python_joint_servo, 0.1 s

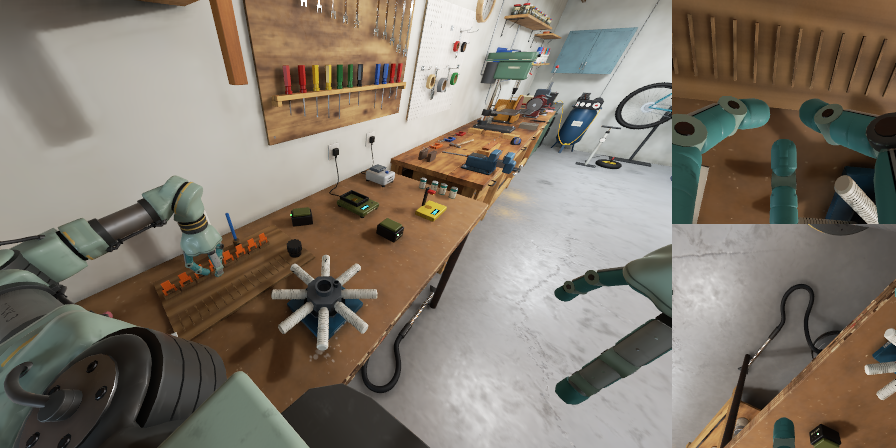R joints 110 31 -73 117 -110 133 133, 365 -115 375, 0 0 -100, 0 100 0, 142, tips 0 -82 147, 71 41 147, -71 41 147. L joints 109 110 -106 109 -135 117 -10, 228 607 145, -1 1 -100, 87 50 -1, 24, tips 0 20 147, 17 -10 147, -17 -10 147. Torso joints 449. Base. Head 38 36. Camera 93 56 631, 64 49 -59, 61 -79 0
right.servo_j([1.922, 0.549, -1.278, 2.038, -1.927, 2.321, 2.320])
right.gripper.move(0.142)
right.move_thumb(0.000, -0.082, 0.147)
right.move_index(0.071, 0.041, 0.147)
right.move_middle(-0.071, 0.041, 0.147)
left.servo_j([1.908, 1.921, -1.846, 1.897, -2.358, 2.035, -0.173])
left.gripper.move(0.024)
left.move_thumb(0.000, 0.020, 0.147)
left.move_index(0.017, -0.010, 0.147)
left.move_middle(-0.017, -0.010, 0.147)
torso.move(0.449)
base.move(0.000, 0.000, 0.000)
head.move(0.661, 0.630)

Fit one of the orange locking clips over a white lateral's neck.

left.servo_j([1.938, 1.994, -1.842, 1.762, -2.408, 2.053, 0.039])
